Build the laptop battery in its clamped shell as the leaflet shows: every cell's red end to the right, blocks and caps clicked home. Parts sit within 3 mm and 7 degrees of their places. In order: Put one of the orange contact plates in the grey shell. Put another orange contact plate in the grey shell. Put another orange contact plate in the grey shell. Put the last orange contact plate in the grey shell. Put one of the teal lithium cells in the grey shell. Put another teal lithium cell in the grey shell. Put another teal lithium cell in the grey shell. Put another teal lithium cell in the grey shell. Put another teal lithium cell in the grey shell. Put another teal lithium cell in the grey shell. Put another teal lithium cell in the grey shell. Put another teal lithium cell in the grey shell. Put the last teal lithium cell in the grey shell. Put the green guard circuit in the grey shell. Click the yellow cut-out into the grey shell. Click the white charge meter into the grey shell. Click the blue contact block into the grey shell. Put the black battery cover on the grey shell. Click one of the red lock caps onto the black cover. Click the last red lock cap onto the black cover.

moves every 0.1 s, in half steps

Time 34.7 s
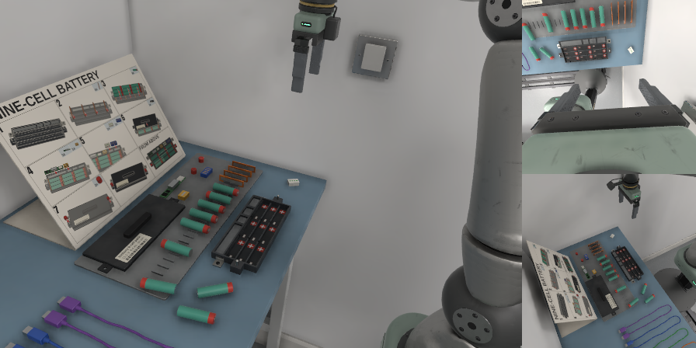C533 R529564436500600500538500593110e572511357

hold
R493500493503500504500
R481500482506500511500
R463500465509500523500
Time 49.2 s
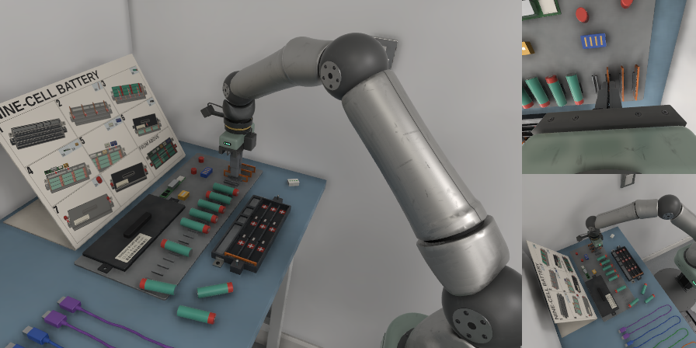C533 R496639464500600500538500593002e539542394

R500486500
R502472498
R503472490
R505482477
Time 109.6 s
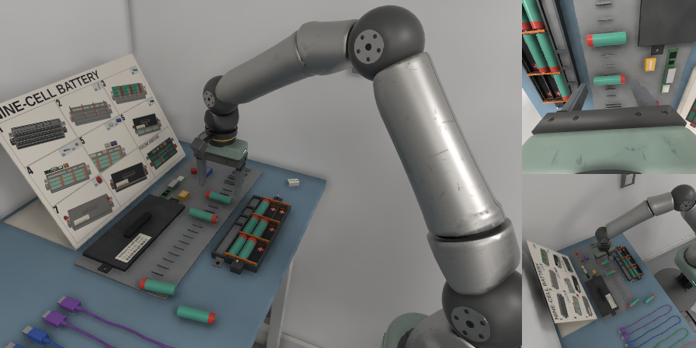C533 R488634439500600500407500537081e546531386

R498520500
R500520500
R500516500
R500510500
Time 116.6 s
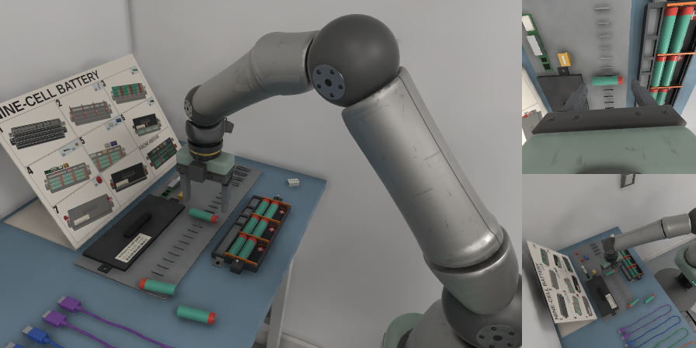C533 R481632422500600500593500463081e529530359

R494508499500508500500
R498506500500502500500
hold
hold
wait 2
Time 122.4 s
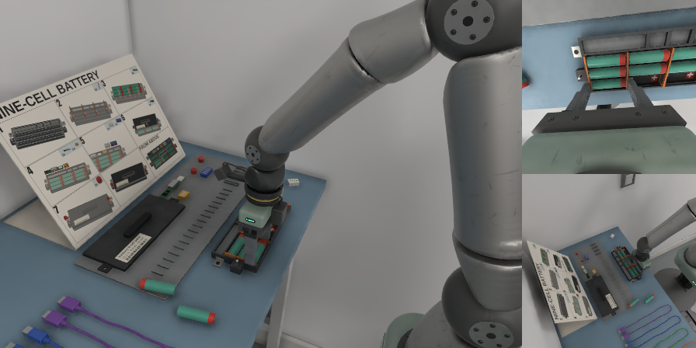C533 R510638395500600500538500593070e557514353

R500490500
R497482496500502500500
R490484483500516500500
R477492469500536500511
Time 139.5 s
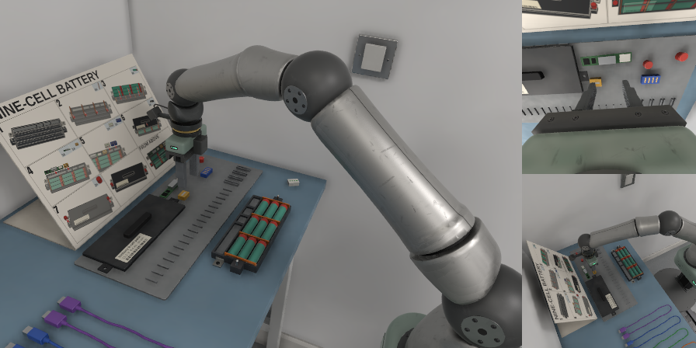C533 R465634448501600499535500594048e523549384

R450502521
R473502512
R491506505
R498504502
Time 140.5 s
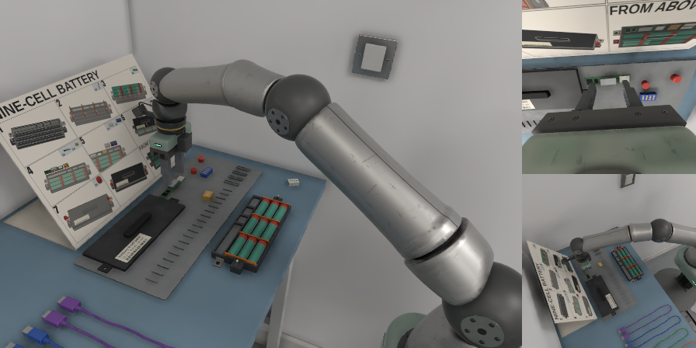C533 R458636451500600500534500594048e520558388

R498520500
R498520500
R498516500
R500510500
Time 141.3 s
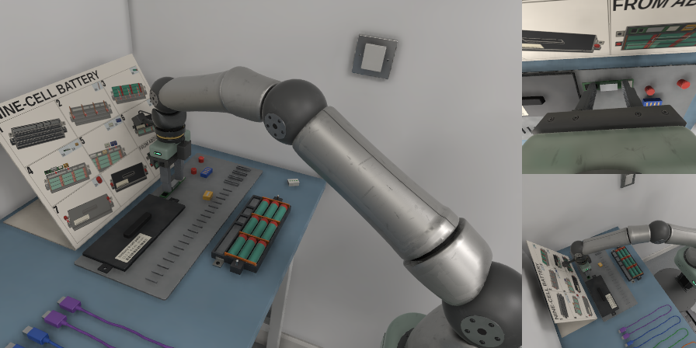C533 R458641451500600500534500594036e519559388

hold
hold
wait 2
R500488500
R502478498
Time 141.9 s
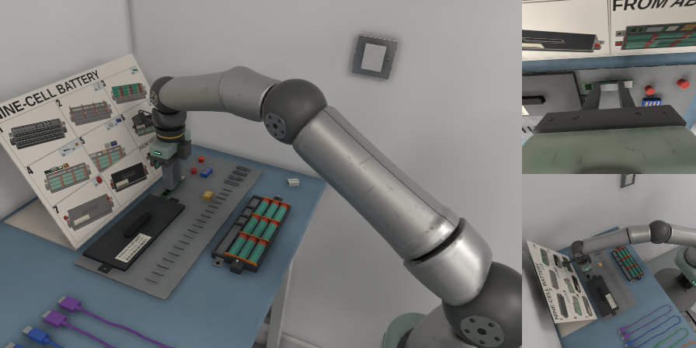C533 R458640451500600500534500594031e519559388

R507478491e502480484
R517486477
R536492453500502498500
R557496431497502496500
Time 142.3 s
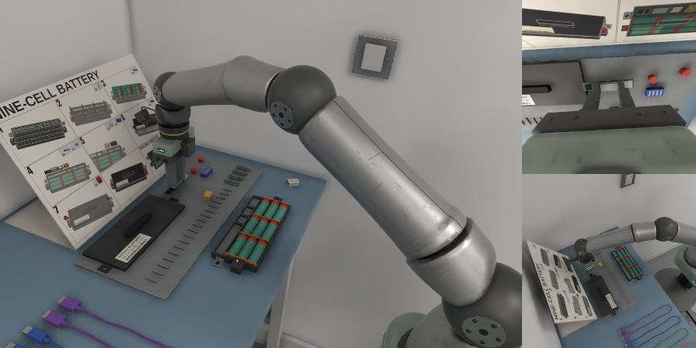C533 R462636446500600500535500594031e521551383

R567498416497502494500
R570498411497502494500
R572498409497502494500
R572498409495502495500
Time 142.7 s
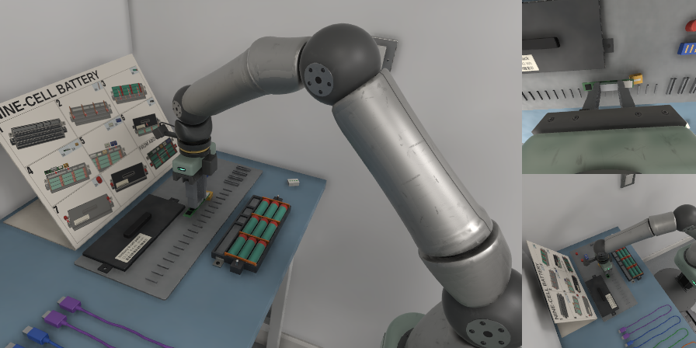C533 R478636427504600498536500593031e530533370

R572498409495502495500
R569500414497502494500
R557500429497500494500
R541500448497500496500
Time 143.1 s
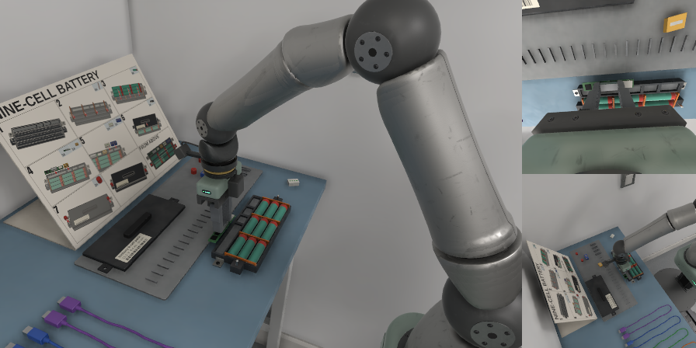C533 R492636408507600496537501593031e540523360

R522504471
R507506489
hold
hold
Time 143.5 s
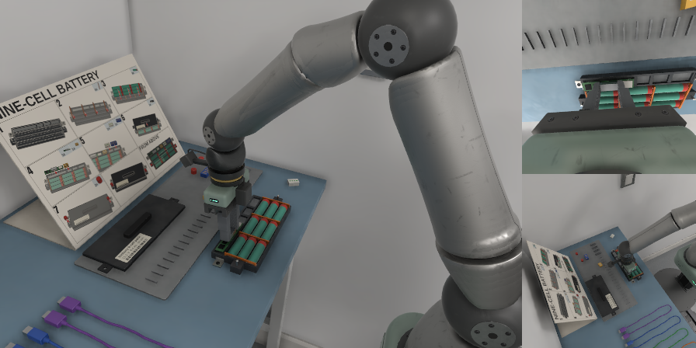C533 R496637405508600495537502593031e542521358

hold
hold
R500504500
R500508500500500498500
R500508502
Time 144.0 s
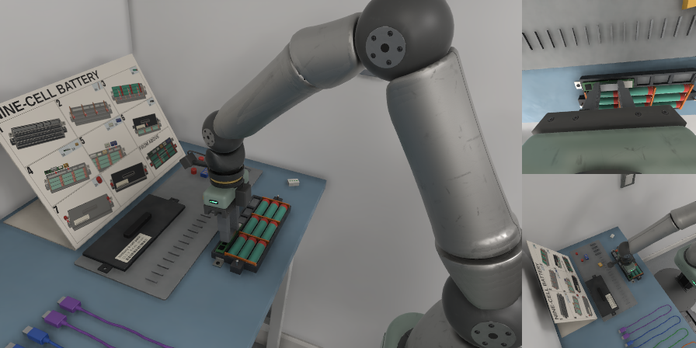C533 R495638405508600495537501593031e541522359

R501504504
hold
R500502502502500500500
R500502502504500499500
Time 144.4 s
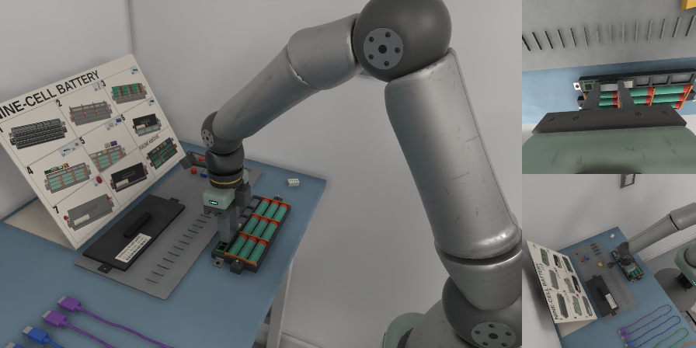C533 R495638405509600496537500593031e541522359

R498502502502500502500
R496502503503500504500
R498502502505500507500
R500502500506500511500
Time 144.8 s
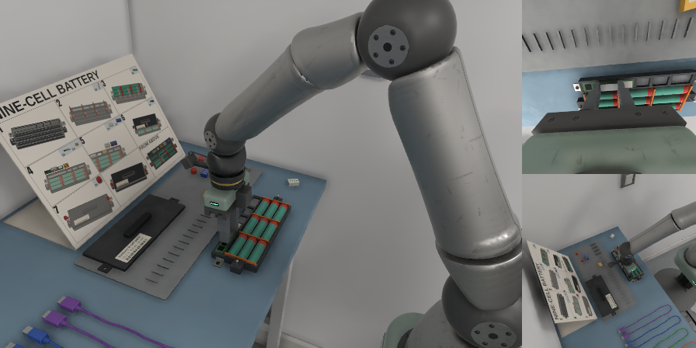C533 R495638405505600499537500593031e542521358

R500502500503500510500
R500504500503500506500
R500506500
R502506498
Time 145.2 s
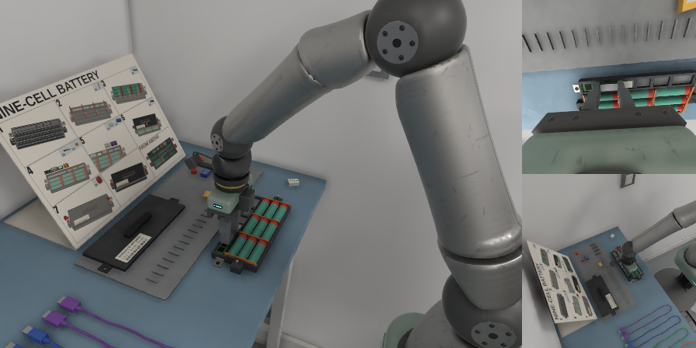C533 R495639405501600500537499593031e543520358

hold
hold
hold
R500500500500500500500
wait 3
R500500500500500500510
R500500500500500500506
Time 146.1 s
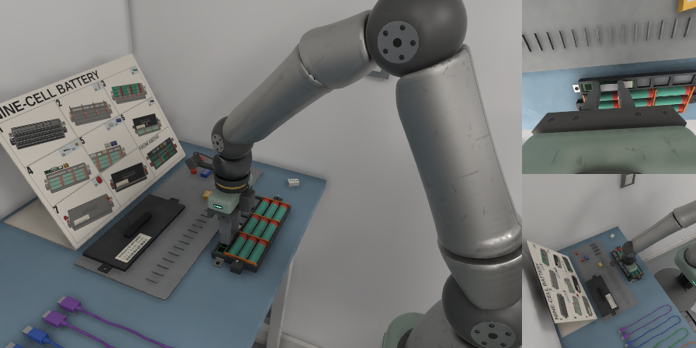C533 R495639405500600500537500593039e544520358

hold
hold
hold
hold
R500490500
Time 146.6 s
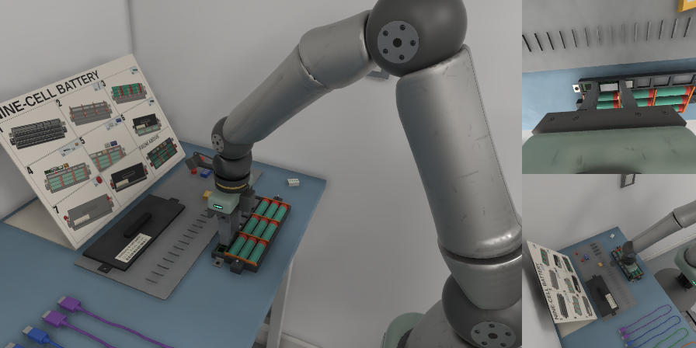C533 R495639405501600500537500593037e544520358

R497482505500500500503
R481484523
R460492548
R442496573
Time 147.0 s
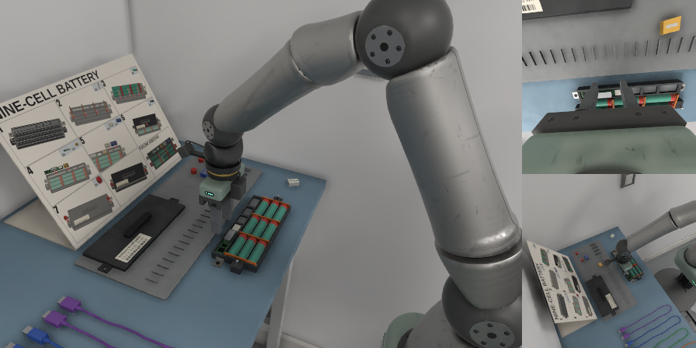C533 R489636412501600500537500593040e541522360

R430494589
R424494593
R424494593
R431496586500500502500
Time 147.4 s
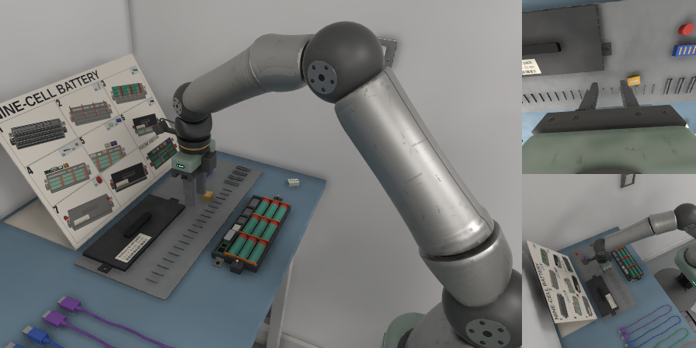C533 R473634433501600500537500593040e529535372

R442496573
R464500543
R486506516
R496504503
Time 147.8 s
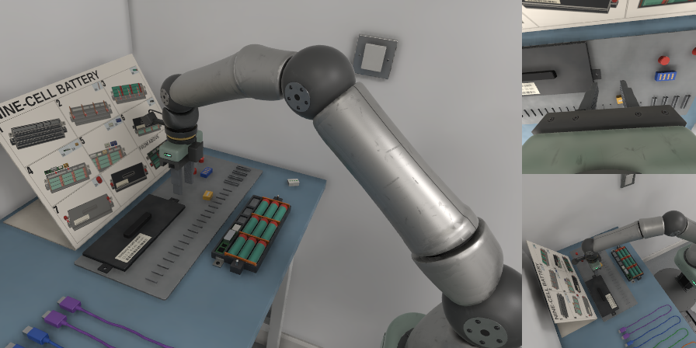C533 R466635440500600500537500593040e524544379

R498502502
hold
hold
hold
R520498501500494500500
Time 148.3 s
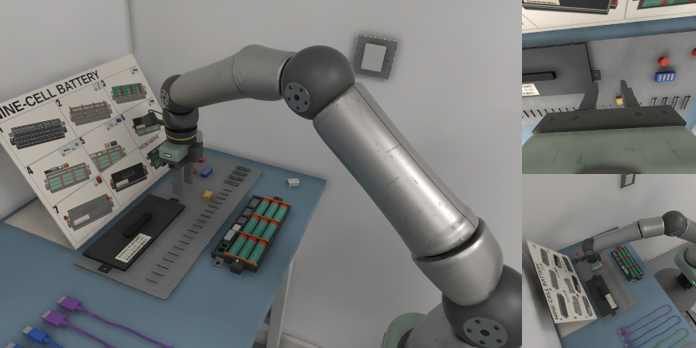C533 R466635441500600500536500593040e524544379

R541498502500488500500
R557496506500482500500
R560498508500480500500
R545502504500484500500
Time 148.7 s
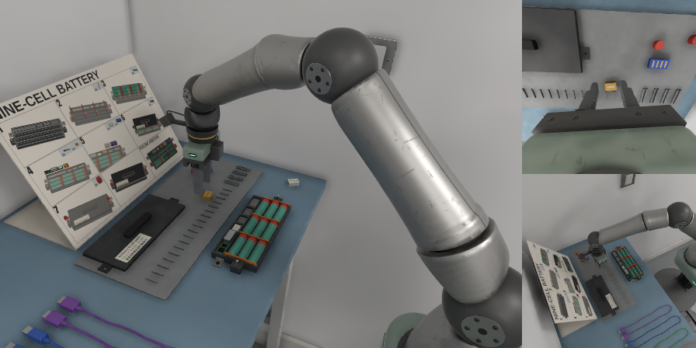C533 R478635442500600500524500597040e530538379

R524506501
hold
hold
hold
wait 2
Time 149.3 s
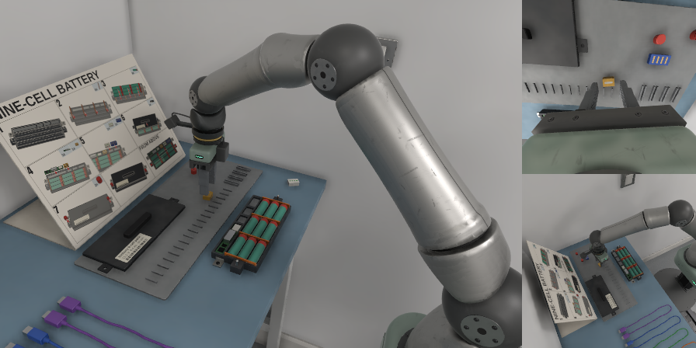C533 R480635442500600500522500597040e532537379

R500508500
R500514500
R500518500
R502520500
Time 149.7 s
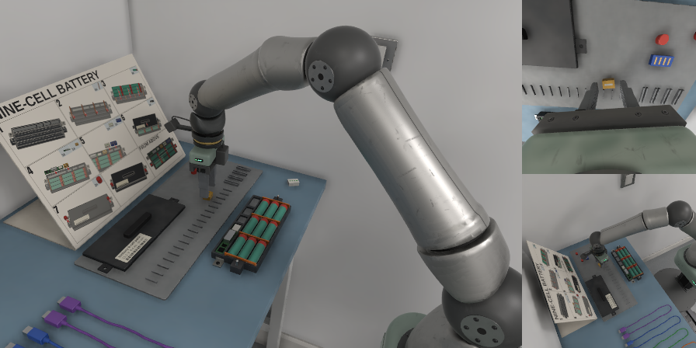C533 R480638442500600500522500597040e531538380

R502516500
R500510500
hold
hold
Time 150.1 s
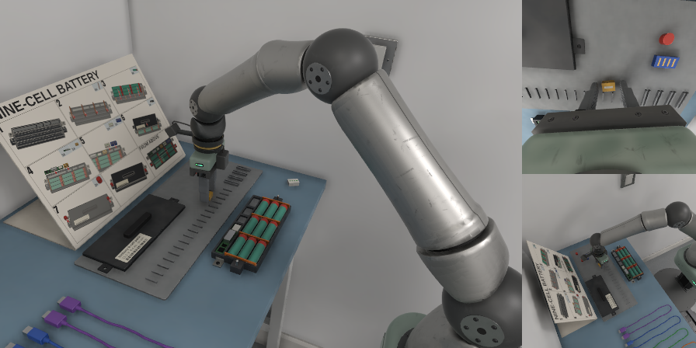C533 R480640442500600500522500597040e531539381

R500500500500500500474
hold
hold
hold
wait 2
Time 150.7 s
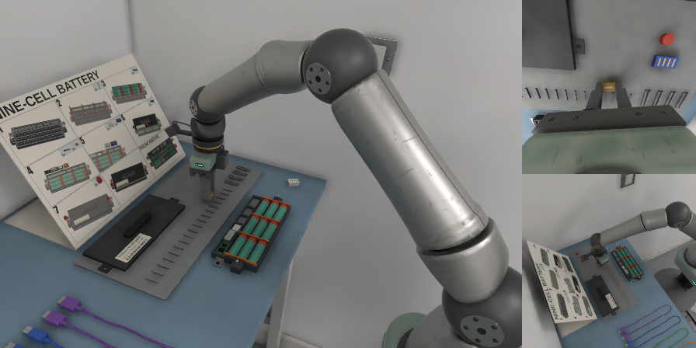C533 R480640442500600500522500597023e531539381

R500486498
R503474495
R520476481498504498500
R539488460494508497500
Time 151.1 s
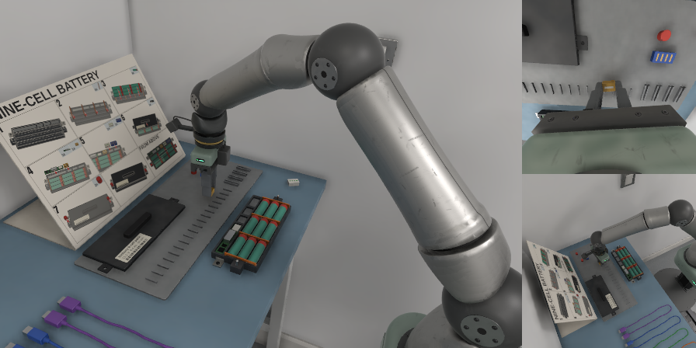C533 R482636440500600500524500597023e533536379

R556494442491512495500
R567496430491514493500
R568498426491514493500
R563500433491514493500e527466464
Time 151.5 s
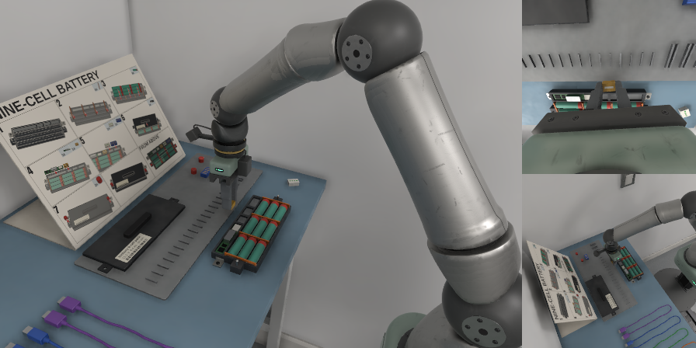C533 R496636426504600493533505594023e540527371

R543504458493510495500
R518506481
R505506495
hold
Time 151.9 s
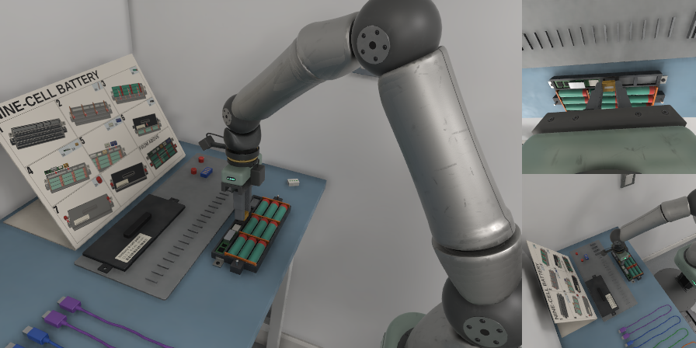C533 R502637420506599490537507592023e542524368

hold
hold
R500502500
R500506502
R500508502
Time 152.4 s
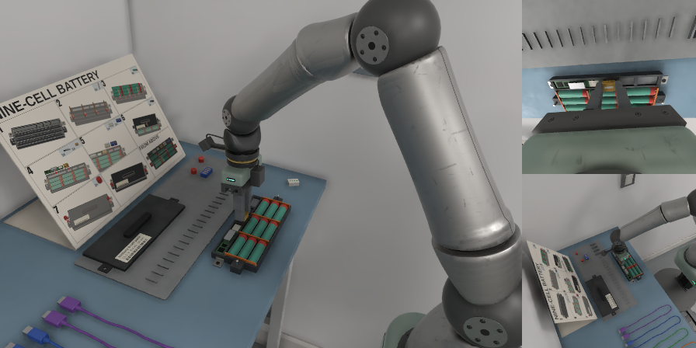C533 R502637420506599490537507593023e542524369

hold
R498500502502500502500
hold
R498502502507500505500
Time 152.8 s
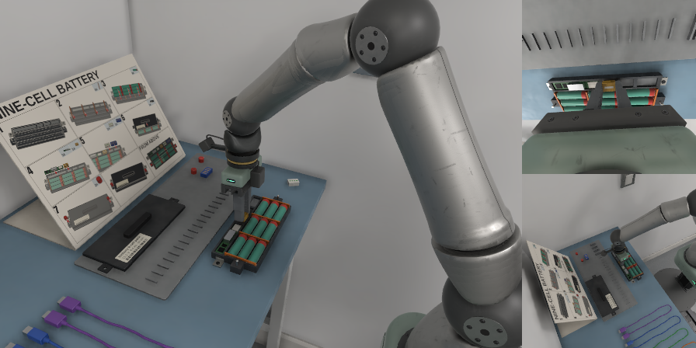C533 R502638420505599491537506593023e542524369

R500502502513500508500
R502502500513500506500
R502506498509500505500
hold
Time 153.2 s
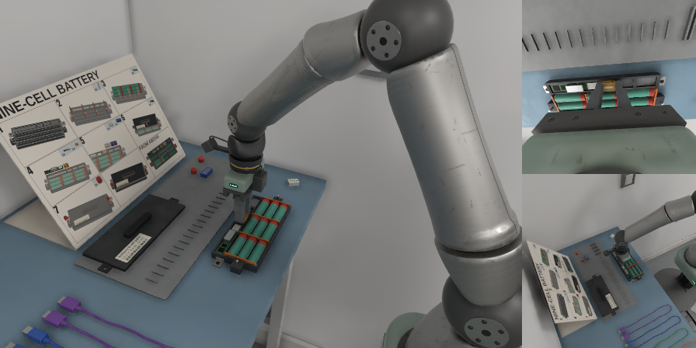C533 R502638420500600500537500593023e544522366

hold
hold
R500506500
R500510500
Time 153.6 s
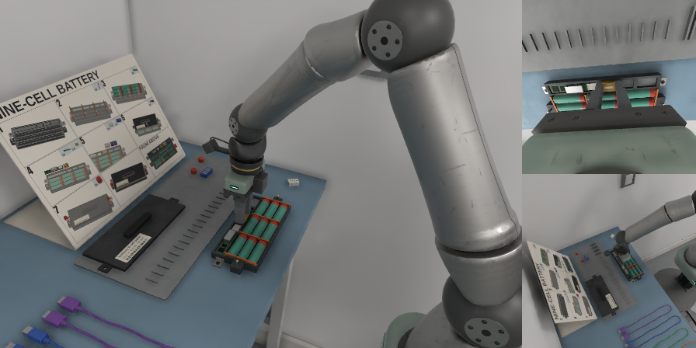C533 R502639420500600500537500593023e544522366

R500514500
R500518500
R502518500
R502516500
